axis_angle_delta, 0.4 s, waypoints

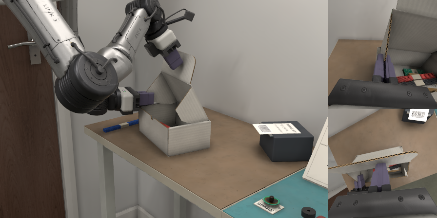R 412 29 248, 47 27 -84, 49 -87 -1, 0. L 323 121 110, 87 49 -8, 49 -87 -2, 2. Base. Camera 497 -1054 480, -10 94 -32, 99 11 0

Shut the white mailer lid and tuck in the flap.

right position: -5.7 -3.2 -2.2; rotation: -1.00 0.04 0.00 0.4
left position: -0.1 0.0 0.0; rotation: -0.61 -0.55 -0.57 0.5; gripper: 0.0
base: 0.0 0.0 0.0
